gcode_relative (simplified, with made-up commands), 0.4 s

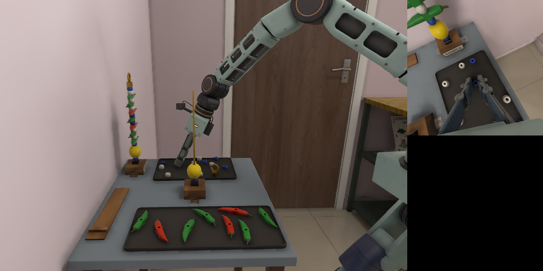R 577 -416 791, 41 -12 -90, -28 -96 0, 16. Camera 598 501 1170, -10 -95 -30, -99 11 0

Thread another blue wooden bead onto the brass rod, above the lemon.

G91 G1 X-0.8 Y8.0 Z61.5 A0.0 B0.2 C-8.1 S10.6
